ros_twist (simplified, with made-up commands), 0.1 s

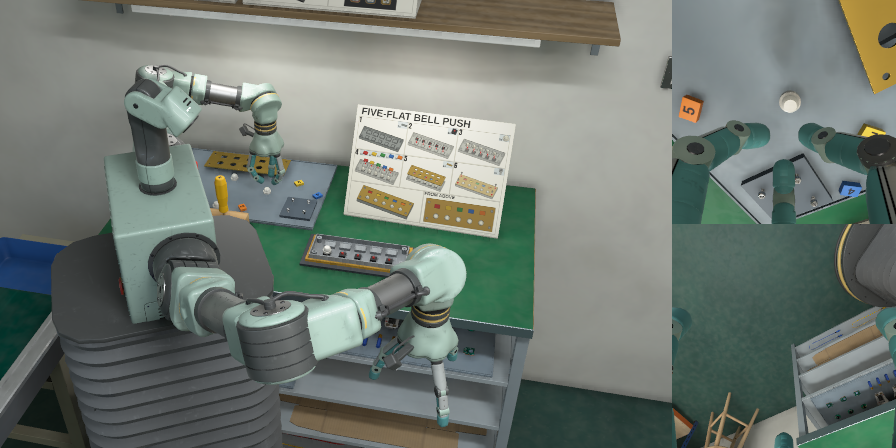R 383 -437 277, 0 0 -100, 0 100 0, 142, tips 0 -82 147, 71 41 147, -71 41 147. L 342 548 70, 0 -1 -100, 49 87 0, 26, tips 0 21 146, 18 -11 147, -18 -11 146. Base. Camera -16 -1226 1254, 24 76 -60, 96 -30 0

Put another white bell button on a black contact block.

right_twist: {linear: {x: 0.001, y: 0.004, z: 0.001}, angular: {x: 0.00, y: 0.00, z: 0.00}}
right_gripper: {position: 0.142}
right_thumb: {thumb_x: 0.000, thumb_y: 0.000, thumb_z: 0.000}
right_index: {index_x: 0.000, index_y: 0.000, index_z: 0.000}
right_middle: {middle_x: 0.000, middle_y: 0.000, middle_z: 0.000}
left_twist: {linear: {x: -0.004, y: 0.015, z: -0.076}, angular: {x: 0.00, y: 0.00, z: 0.00}}
left_gripper: {position: 0.026}
left_thumb: {thumb_x: 0.000, thumb_y: 0.000, thumb_z: 0.000}
left_index: {index_x: 0.000, index_y: 0.000, index_z: 0.000}
left_middle: {middle_x: 0.000, middle_y: 0.000, middle_z: 0.000}
cmd_vel: {linear: {x: 0.000, y: 0.000}, angular: {z: 0.00}}
